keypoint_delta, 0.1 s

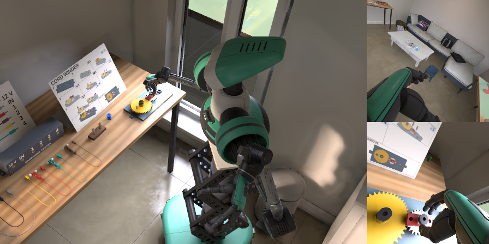R -61 1540 1711, 1 100 2, -55 -1 84, 29, tips 15 25 124, 24 68 125, 6 69 126, -10 41 62, -21 39 57. L 159 1044 657, -84 53 -14, -26 -15 95, 96, tips 15 12 123, 21 -106 124, 4 -106 125, -13 -107 122, -28 -104 102. Base. Camera 1613, 6 72 69, 100 -8 0

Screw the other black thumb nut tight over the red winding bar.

R502499500518500516476499483t500500500i500500500m500500500r500500502l500500502 L500500500 B500500500
